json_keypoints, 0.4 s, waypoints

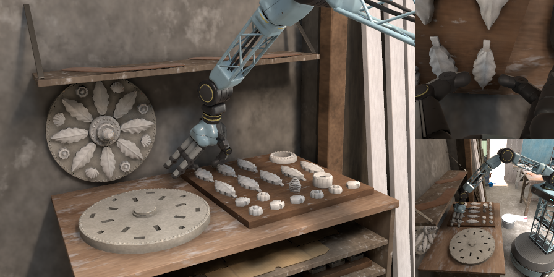R 937 -211 57, 27 -7 -96, 40 92 4, 48, tips 0 -37 159, 30 123 159, 0 34 160, -30 123 159. Base. Camera 36 867 541, 61 -75 -27, -78 -62 -5
{"arm": {"points": [904.4, -201.8, 171.7, 923.2, -241.8, 55.1, 950.4, -179.6, 58.0], "thumb": [0.0, -36.9, 159.3], "index": [30.3, 122.9, 158.6], "middle": [0.0, 34.4, 160.5], "ring": [-30.3, 122.9, 158.6]}, "base": [0.0, 0.0, 0.000]}

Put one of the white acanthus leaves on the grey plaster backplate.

{"arm": {"points": [909.9, -203.3, 168.9, 930.5, -243.6, 52.6, 958.4, -181.2, 56.1], "thumb": [0.0, -37.0, 159.0], "index": [30.3, 125.2, 156.4], "middle": [0.0, 34.7, 160.5], "ring": [-30.3, 125.2, 156.4]}, "base": [0.1, 0.0, 0.000]}
